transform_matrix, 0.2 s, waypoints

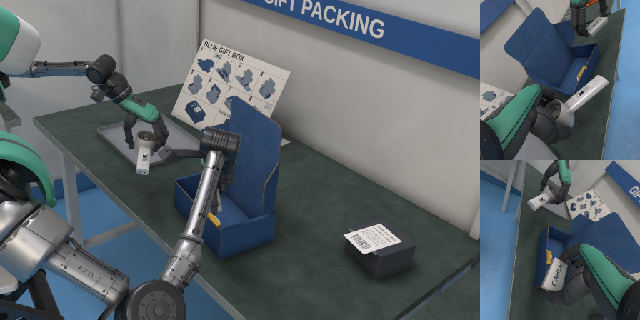R 490 -108 175, 8 -2 -100, 41 91 1, 64, tips 15 7 124, 21 86 125, 4 87 125, -13 80 122, -28 82 110. L 453 190 170, 0 0 -100, -83 56 0, 48, tips 16 -14 124, 21 -76 125, 4 -79 125, -12 -73 122, -28 -79 109. Base. Camera 12 -933 817, 48 73 -49, 85 -52 6
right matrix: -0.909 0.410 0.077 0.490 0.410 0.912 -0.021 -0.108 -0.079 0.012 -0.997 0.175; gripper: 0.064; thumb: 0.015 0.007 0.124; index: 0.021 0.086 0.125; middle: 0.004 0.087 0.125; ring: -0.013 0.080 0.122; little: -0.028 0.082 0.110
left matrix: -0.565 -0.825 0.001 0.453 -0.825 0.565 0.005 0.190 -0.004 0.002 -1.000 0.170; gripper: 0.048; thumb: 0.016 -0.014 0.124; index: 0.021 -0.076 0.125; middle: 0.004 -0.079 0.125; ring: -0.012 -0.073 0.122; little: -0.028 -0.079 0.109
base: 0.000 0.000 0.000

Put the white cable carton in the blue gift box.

right matrix: -0.959 0.263 0.108 0.503 0.262 0.965 -0.018 -0.083 -0.109 0.011 -0.994 0.177; gripper: 0.050; thumb: 0.016 0.023 0.123; index: 0.020 0.075 0.125; middle: 0.004 0.081 0.124
left matrix: -0.565 -0.825 0.006 0.453 -0.825 0.565 0.006 0.190 -0.008 -0.002 -1.000 0.170; gripper: 0.034; thumb: 0.016 -0.031 0.122; index: 0.020 -0.068 0.124; middle: 0.004 -0.073 0.124; ring: -0.012 -0.071 0.121; little: -0.027 -0.079 0.109
